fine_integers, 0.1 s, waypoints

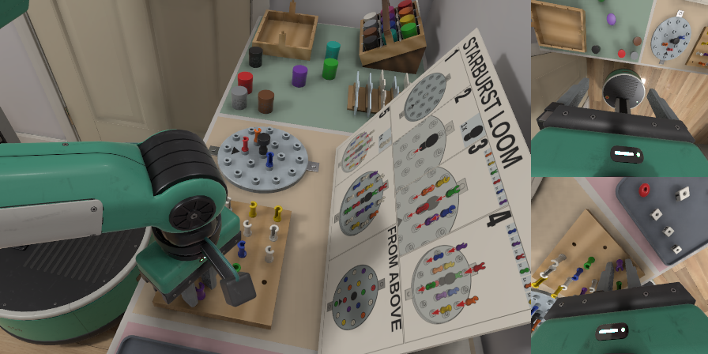R 640 -344 837, 0 1 -100, -49 -87 0, 22. L 551 154 1119, 0 0 -100, 0 -100 0, 110. Camera 756 -556 1302, -12 67 -73, 98 22 4
63993,-34390,83731,-30368,7858,70,2220,55124,15433,111927,-31406,-1,35,11000

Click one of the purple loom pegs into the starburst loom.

63949,-34420,83112,-30362,7858,44,2220,55106,15472,111928,-31412,-1,20,11000
